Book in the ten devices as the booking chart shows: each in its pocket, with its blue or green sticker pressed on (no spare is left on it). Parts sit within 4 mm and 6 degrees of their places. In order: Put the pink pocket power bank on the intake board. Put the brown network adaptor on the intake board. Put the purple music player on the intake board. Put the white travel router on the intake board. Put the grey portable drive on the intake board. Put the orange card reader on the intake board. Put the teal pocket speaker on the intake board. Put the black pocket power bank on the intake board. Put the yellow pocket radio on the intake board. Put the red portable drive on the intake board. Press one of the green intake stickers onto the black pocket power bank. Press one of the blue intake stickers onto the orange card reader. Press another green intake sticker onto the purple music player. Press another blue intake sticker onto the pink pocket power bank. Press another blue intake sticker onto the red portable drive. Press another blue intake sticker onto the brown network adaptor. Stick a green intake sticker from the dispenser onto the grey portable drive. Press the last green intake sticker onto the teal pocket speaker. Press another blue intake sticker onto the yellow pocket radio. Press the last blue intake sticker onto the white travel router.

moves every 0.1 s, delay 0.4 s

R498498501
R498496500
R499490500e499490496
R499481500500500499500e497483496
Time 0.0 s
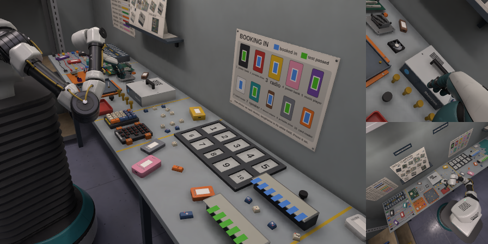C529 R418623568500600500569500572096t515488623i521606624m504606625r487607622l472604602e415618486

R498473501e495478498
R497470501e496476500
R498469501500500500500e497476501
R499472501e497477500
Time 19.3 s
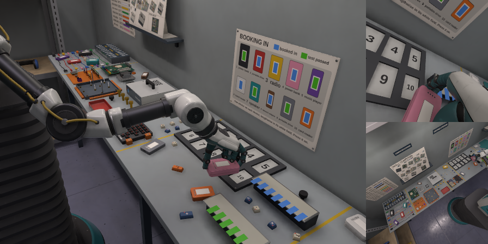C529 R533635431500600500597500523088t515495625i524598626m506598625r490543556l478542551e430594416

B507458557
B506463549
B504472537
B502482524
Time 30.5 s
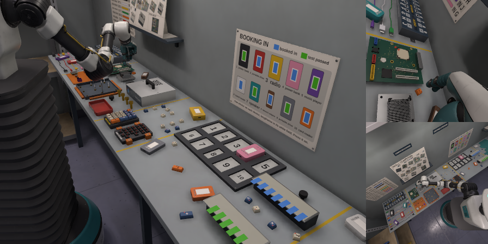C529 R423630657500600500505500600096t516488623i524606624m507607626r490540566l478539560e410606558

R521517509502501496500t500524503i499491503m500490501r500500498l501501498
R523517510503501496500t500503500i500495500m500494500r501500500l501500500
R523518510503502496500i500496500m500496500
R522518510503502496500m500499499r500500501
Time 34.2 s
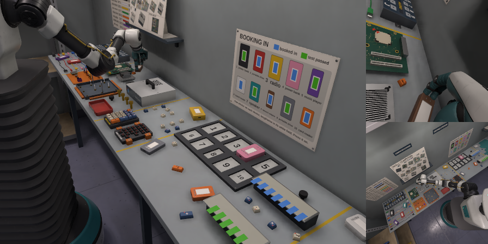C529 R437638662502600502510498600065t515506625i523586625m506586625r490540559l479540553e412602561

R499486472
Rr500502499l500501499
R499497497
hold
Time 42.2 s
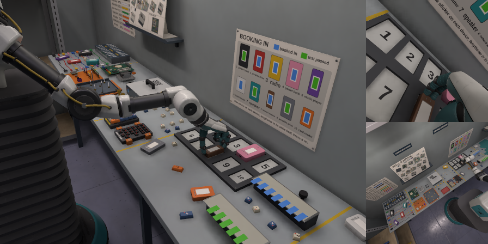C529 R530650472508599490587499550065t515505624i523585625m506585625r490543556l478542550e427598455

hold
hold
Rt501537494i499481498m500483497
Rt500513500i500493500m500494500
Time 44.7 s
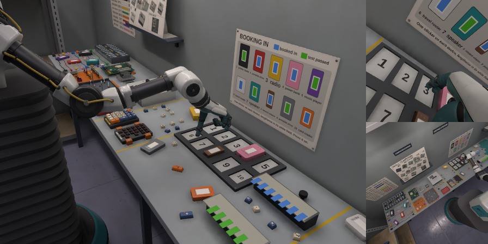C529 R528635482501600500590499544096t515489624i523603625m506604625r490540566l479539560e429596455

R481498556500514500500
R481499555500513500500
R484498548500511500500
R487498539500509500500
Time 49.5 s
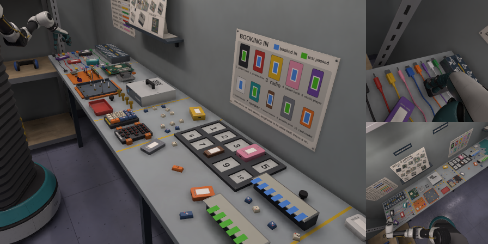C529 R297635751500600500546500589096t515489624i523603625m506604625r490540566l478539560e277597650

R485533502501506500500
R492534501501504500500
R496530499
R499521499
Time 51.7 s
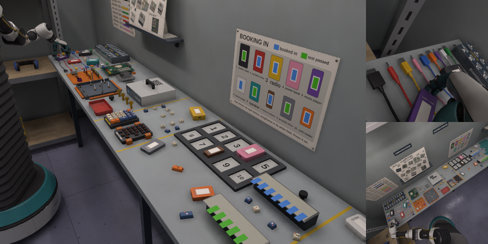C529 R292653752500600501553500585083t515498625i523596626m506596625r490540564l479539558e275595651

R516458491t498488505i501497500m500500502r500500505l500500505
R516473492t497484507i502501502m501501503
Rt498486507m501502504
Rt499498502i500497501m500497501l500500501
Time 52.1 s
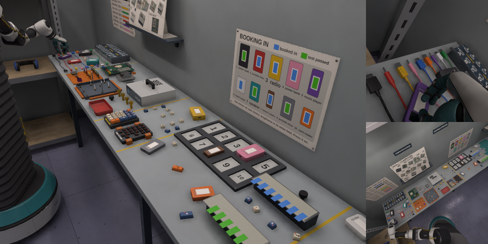C529 R292646752500600501553499585011t517545620i522570625m506573623r490540561l479539555e275596650

Rt500503501i500495500m500496500
R499498499t500504500i500495500m500495500
Rt500504500i500494500
Rt500504500i500494500m500495500
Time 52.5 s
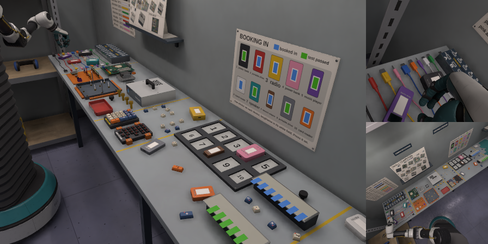C529 R298635749500600501553499585013t515537624i524562625m506566625r490540565l479539560e277597649

Rt500498500i500499500m500501500
Rt500481500i500517500m500511500
Rt500471500i501531501m500525500
Rt501467501i501533500m500530501
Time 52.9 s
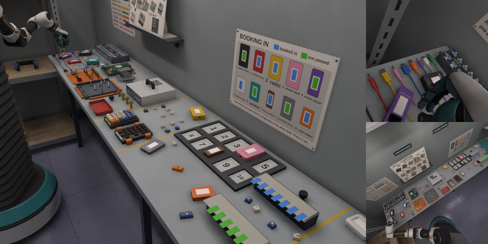C529 R298635750500600501553500585003t515540624i524557626m506560625r490540566l479539560e277597649

Rt500462498i499531499m500533500
Ri499522498m500523500
Rm500515499
hold
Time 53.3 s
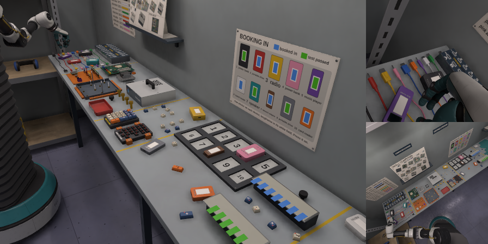C529 R298635749500600501553500585029t515526625i524570627m506570625r490540566l479539560e277597649

Ri500503499
Rt500499500i500503499
hold
Ri500501500
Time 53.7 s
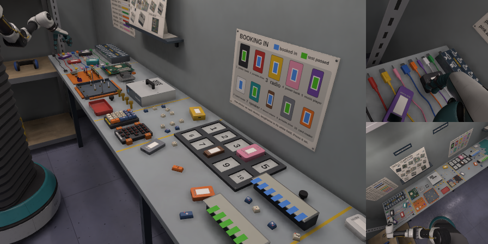C529 R298635750500600501553500585096t515490623i524602625m506603626r490540566l479539560e277597649

Rt500502501i500499501m500499500
R496502505500498500500
R493508514500495500500
R491516519500493500500
R492522518500494500500
R494527511500496500500
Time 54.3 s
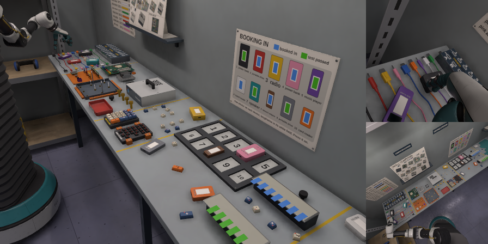C529 R298635750500600501553500585096t515488623i524606624m506606625r490540566l479539560e277597649

R497528505
R499525500
R500518499
R500510499
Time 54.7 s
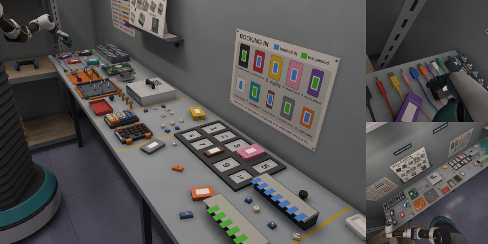C529 R295641756500600500547500588096t515490624i524605625m506605625r490540566l479539560e277591654

hold
hold
hold
R499498498
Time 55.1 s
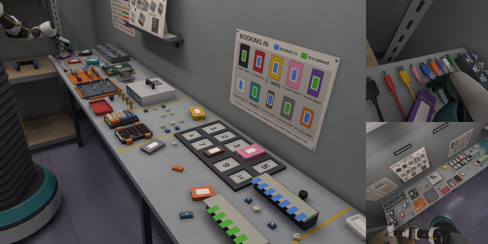C529 R294652757500600500545500589096t515490624i524605625m506605625r490540566l479539560e278587657

Rt500501501i500499501m500499500
Rt500508501i500493501m500495500
Rt500506501i500494501
Rt500505501i500497500m500495500
Rt500498500i500506498m500495500
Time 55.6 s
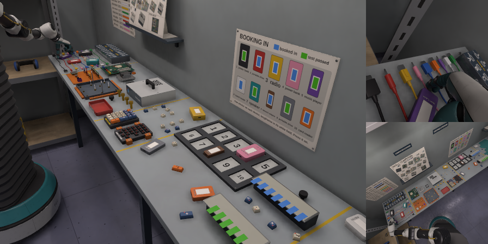C529 R295653758500600500545500589096t515490624i524605625m506605625r490540566l479539560e278587657

Ri500507498m500495500
Rm500495500
Rm500495500
Rt500509502i500498500
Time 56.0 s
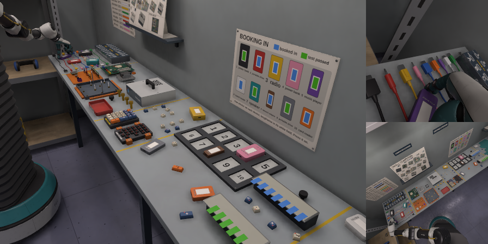C529 R295653758500600500545500589090t515493624i524597627m506600625r490540566l479539560e278587657

Rt500529504i499488503m500488500r500501498l500500498
Rt501547501i499480503m500480498r500500497
R499489499t501549498i499482502m499476496l501500497
R499476499i499481502m499475496r500500497
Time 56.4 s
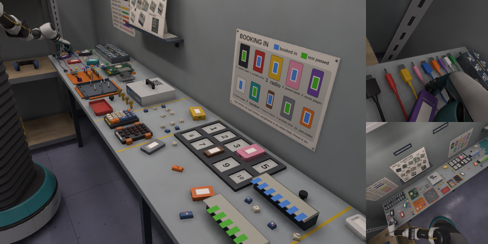C529 R295653757500600500545500589092t515491624i523602626m506595625r490540566l479539560e278587657

R502462497r500500497l501501497
R506454494t501546498r500500497
R516457486500501500500r500500497l500500498
R529464478r500501497l500500498
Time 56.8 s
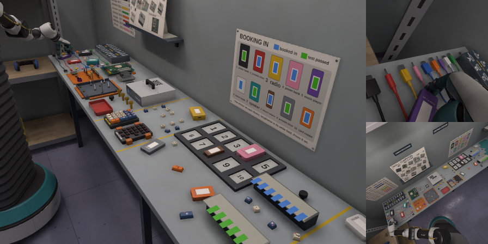C529 R295652757500600500545500589084t515497626i523596627m506595625r490540563l479539557e278587657

R539475471500502500500
R544481468500502500500r499501498l500501498
R546484467499502499500
R546484467499502499500
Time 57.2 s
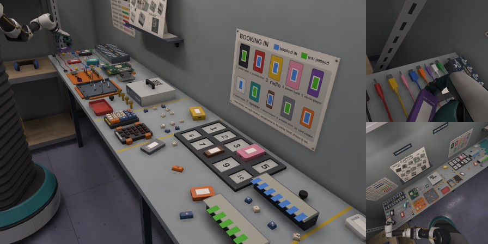C529 R297637755500600501546500589084t516497626i523596627m506595625r490540560l479540554e278592653

R540485470m500474497r500501499l500501499
R534487474500502500500
R522491482
R510495491t500546498r500502499
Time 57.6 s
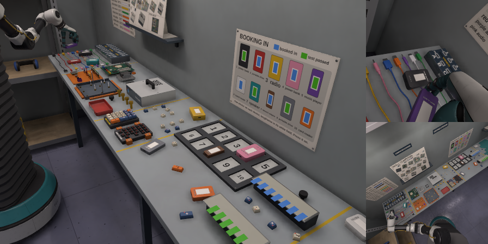C529 R315629744500600500548500588084t516497626i523596627m506595625r490541557l479541552e289601646

hold
hold
hold
B498498499
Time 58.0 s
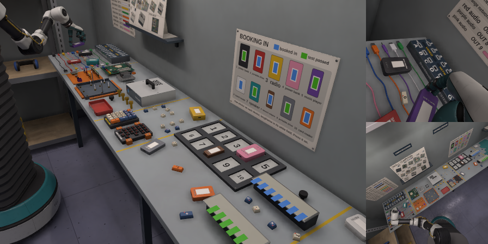C529 R329625734500600500550500587084t516497626i523596627m506595625r490542556l478542551e300605639

B496496498
B493493497
B490490496
B486486495
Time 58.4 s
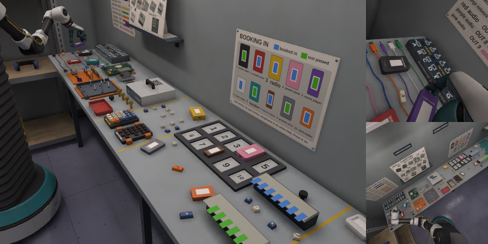C529 R329625733500600500550500587084t515497626i523596627m506595625r490543556l478542551e301605639

B484484494
B481482493
B479480492
B477477491
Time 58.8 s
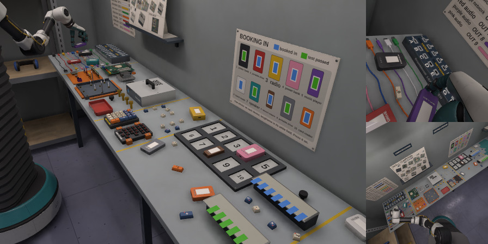C529 R334625730500600500551500586084t515497626i523596627m506595625r490543556l478542551e304605636

B474475490
B472473489
B470471489
B469469488
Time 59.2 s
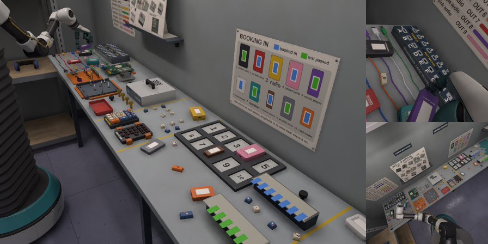C529 R345625720500600500553500585084t515497626i523596627m506595625r490543556l478542551e313605626

B467468487
B466467486
B465466486
B464465486
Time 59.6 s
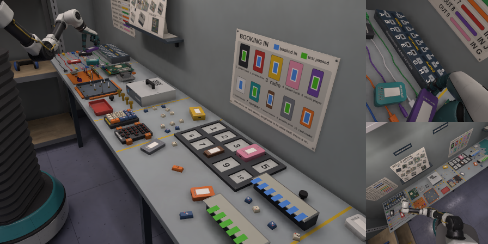C529 R361625704500600500555500583084t515497626i523596627m506595625r490543556l478542551e326605612

B463465486
Rt500545498 B463464486
B463463486
B463464486
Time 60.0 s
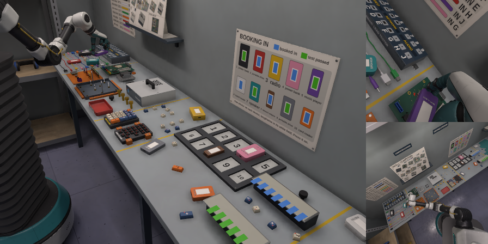C529 R380625684500600500559500581084t515497626i523596627m506595625r490543556l478542551e342605593

B463465486
B464465486
B465466486
B466467486
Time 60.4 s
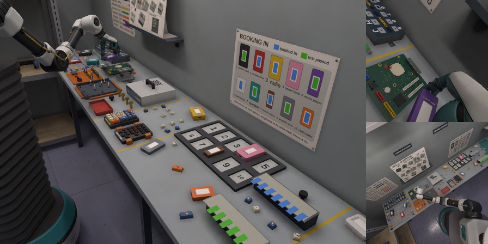C529 R400625662500600500562500578084t515497626i523596627m506595625r490543556l478542551e358605573

B467468487
B469469488
B471471489
B472473489
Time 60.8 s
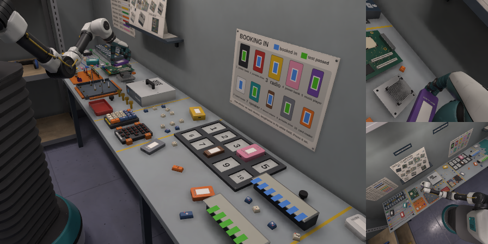C529 R418625639500600500565500576084t514497626i523596627m506595625r490543556l478542551e372605552

B474476490
Rt502544498 B476477491
B479479492
B482482493
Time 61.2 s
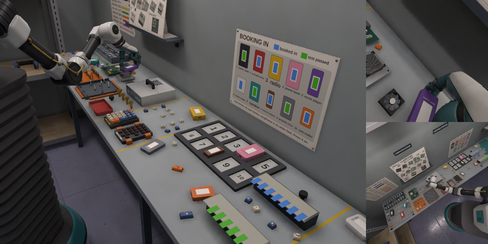C529 R434625618500600500568500573084t514497626i523596627m506595625r490543556l478542551e384605533

B484485494
B487487495
B490490496
B493493497
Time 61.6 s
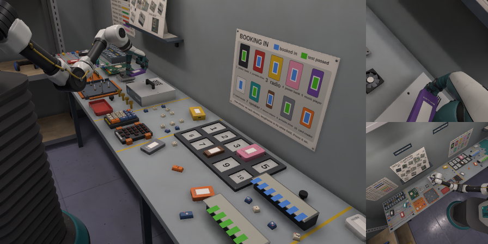C529 R445625602500600500570500571084t515497625i523596627m506595625r490543556l478542551e393605518

B495495498
hold
B499498500
B498496499
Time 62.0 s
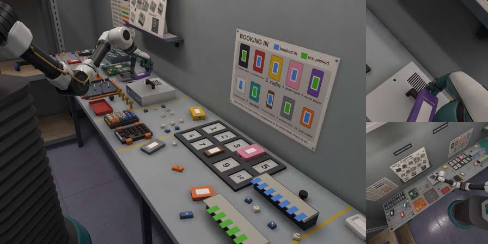C529 R451625593500600500571500570084t515497625i523596627m506595625r490543556l478542551e398605510

B496492498
B494488496
B491485495
B489482495
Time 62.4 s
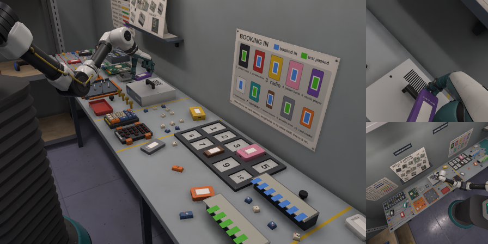C529 R452625591500600500572500570084t515497625i523596627m506595625r490543556l478542551e399605508

B488479494
B487475493
B486473493
B484471492
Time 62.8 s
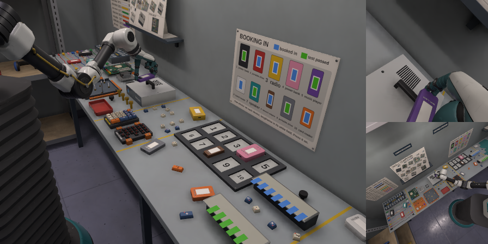C529 R457625586500600500572500569084t515497625i523596627m506595625r490543556l478542551e404605503

B482469491
B481466490
B480464489
B479462489
